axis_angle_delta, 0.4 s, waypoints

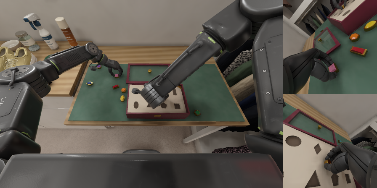R 397 -76 80, 2 0 -100, 88 -48 2, 8, tips 13 29 104, 20 49 105, 5 49 105, -9 36 47, -18 35 43. L 596 158 26, 0 -3 -100, -11 99 -3, 22, tips 12 -21 104, 20 -56 105, 6 -56 105, -8 -34 49, -18 -34 44. Base. Head 0 57. Camera 124 1 538, 54 0 -84, 0 -100 0

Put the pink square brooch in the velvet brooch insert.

right position: 0.0 0.1 -1.6; rotation: -0.38 -0.88 -0.28 0.1; gripper: 0.0; thumb: 0.0 0.5 -0.1; index: -0.1 -0.2 -0.1; middle: 0.0 -0.2 -0.1; ring: 0.0 0.0 0.0; little: 0.0 0.0 0.0
left position: 0.0 0.0 0.0; rotation: -0.99 -0.13 0.02 0.1; gripper: 0.8; thumb: 0.2 -1.2 -0.3; index: -0.1 0.6 -0.1; middle: 0.0 0.5 -0.2; ring: 0.0 -0.1 -0.2; little: 0.0 -0.1 -0.1
base: 0.0 0.0 0.0
